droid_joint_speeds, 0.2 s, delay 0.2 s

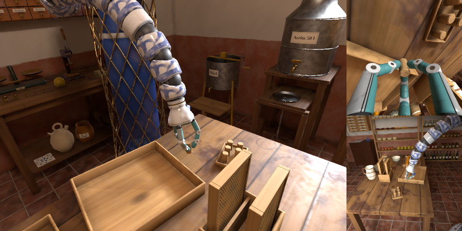R joints -2 35 -32 -12 12 -10 16, 702 329 97, 24 21 -95, 71 62 32, 17, tips 0 -18 145, 14 8 144, -14 8 144. Torso joints 673. Camera 1280 285 539, -88 -1 -48, 2 100 -5

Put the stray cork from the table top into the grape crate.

[0.01, -0.11, 0.23, 0.10, -0.43, -0.09, 0.04, 0.99, 0.000, 0.000, 0.000, 0.000, 0.000, 0.000, 0.000, 0.000, 0.000, 0.002]
